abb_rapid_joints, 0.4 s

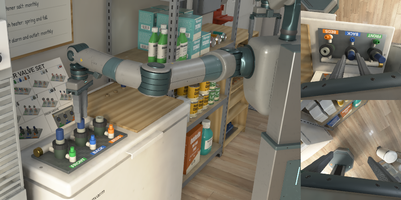R joints 112 35 -81 110 -65 103 -101, 503 -140 1162, 0 0 -100, 0 -100 0, 128. L joints 83 128 -82 91 94 -93 -159, 88 826 984, 0 0 -100, -84 54 0, 38. Torso joints 677. Base. Camera -1382 915 1691, 89 -22 -40, -23 -97 4
T_ROB_R: MoveAbsJ [111.8,34.7,-81.5,109.9,-65.5,102.8,-100.5], vmax, fine, tool0;
T_ROB_R: g_MoveTo 128.0;
T_ROB_L: MoveAbsJ [83.3,127.7,-81.6,90.9,94.0,-93.0,-159.0], vmax, fine, tool0;
T_ROB_L: g_MoveTo 37.9;
Set_torso [676.5];
Set_base [0.0,0.0,0.0];

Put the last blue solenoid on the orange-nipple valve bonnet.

T_ROB_R: MoveAbsJ [111.7,34.6,-81.5,109.8,-65.5,102.8,-100.6], vmax, fine, tool0;
T_ROB_L: MoveAbsJ [79.2,123.4,-74.3,95.2,96.5,-96.1,-137.8], vmax, fine, tool0;
T_ROB_L: g_MoveTo 47.9;
Set_base [0.0,-0.1,0.0];
